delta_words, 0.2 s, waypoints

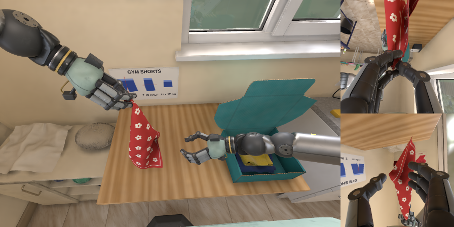R 70 511 274, -89 42 18, -20 0 -98, 45, tips 0 -32 145, 23 31 147, 0 31 146, -23 31 147. L -123 271 293, 67 74 5, -8 1 100, 0, tips 0 2 144, 23 1 144, 0 -12 150, -23 3 144. Base. Camera 721, 0 75 66, 100 0 0

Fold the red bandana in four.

R right 0t500500500i500500500m500499500r500500500 L right 0t500492496i500501500m500516494r500500500 B500500500
